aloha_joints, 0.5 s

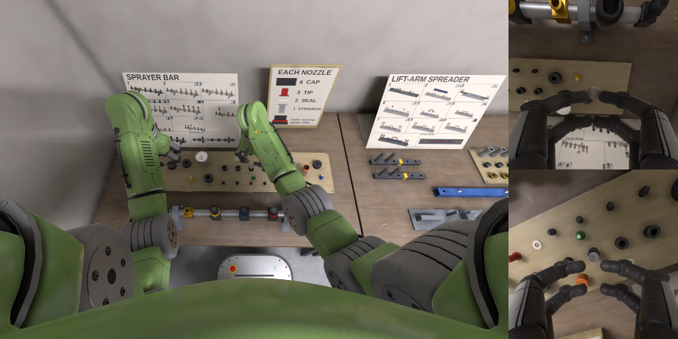R joints -25 7 42 47 139 120 95, 515 6 60, -1 0 -100, 36 93 -1, 18, tips 18 -17 131, 18 17 131, -18 17 130, -18 -17 131. L joints 15 -22 71 64 120 148 15, 455 300 159, 0 0 -100, 0 100 0, 12, tips 18 14 131, 18 -14 131, -18 -8 128, -18 7 128. Torso joints 826. Base. Head 0 63. Camera 98 2 802, 45 0 -89, 0 -100 0
[0.265, -0.379, 1.246, 1.110, 2.086, 2.587, 0.254, 0.10, 0.018, 0.014, 0.131, 0.018, -0.014, 0.131, -0.018, -0.008, 0.128, -0.018, 0.007, 0.128, -0.437, 0.128, 0.740, 0.817, 2.433, 2.091, 1.661, 0.14, 0.018, -0.017, 0.131, 0.018, 0.017, 0.131, -0.018, 0.017, 0.130, -0.018, -0.017, 0.131, 0.826, 0.000, 0.000, 0.000, 0.001, 1.101]

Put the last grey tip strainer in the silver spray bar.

[0.266, -0.377, 1.245, 1.107, 2.086, 2.588, 0.254, 0.00, 0.018, 0.010, 0.129, 0.018, -0.009, 0.128, -0.018, -0.009, 0.128, -0.018, 0.008, 0.128, -0.436, 0.130, 0.725, 0.822, 2.446, 2.065, 1.675, 0.14, 0.018, -0.018, 0.131, 0.018, 0.017, 0.131, -0.018, 0.017, 0.130, -0.018, -0.017, 0.131, 0.826, 0.000, 0.000, 0.000, 0.001, 1.101]
